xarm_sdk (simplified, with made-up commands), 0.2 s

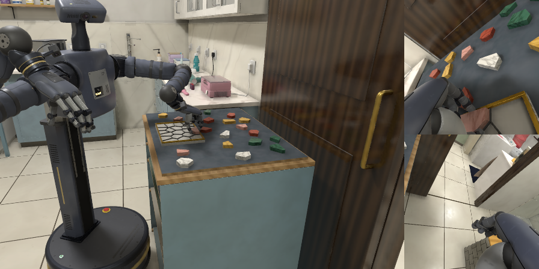R 367 -494 1098, 0 0 -100, 100 0 0, 96, tips 15 -12 123, 21 106 124, 4 106 125, -13 107 122, -28 104 102. L 512 120 883, 4 14 -99, -69 -71 -13, 16, tips 14 -25 124, 15 -67 126, 6 -45 63, -10 -43 55, -22 -42 51. Base. Camera 869 -1061 1334, -25 90 -36, 96 27 1
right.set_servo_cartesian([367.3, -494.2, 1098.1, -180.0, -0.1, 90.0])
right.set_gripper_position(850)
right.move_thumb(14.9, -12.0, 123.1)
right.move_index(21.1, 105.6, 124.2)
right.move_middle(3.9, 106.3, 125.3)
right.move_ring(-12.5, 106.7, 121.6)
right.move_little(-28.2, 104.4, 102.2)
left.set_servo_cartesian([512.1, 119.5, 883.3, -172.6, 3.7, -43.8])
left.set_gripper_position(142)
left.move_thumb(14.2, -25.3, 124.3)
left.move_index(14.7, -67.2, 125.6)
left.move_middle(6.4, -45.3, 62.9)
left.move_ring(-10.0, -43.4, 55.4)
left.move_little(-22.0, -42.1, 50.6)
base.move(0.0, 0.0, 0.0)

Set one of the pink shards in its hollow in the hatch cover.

right.set_servo_cartesian([367.3, -494.3, 1098.4, -180.0, -0.1, 90.0])
left.set_servo_cartesian([510.9, 120.0, 884.2, -172.6, 3.7, -43.8])
left.set_gripper_position(160)
left.move_thumb(14.2, -23.3, 124.3)
left.move_index(14.7, -69.3, 125.6)
left.move_middle(6.3, -45.4, 63.0)
left.move_ring(-10.2, -43.7, 55.3)
left.move_little(-21.6, -42.1, 50.6)
base.move(0.1, 0.0, 0.0)
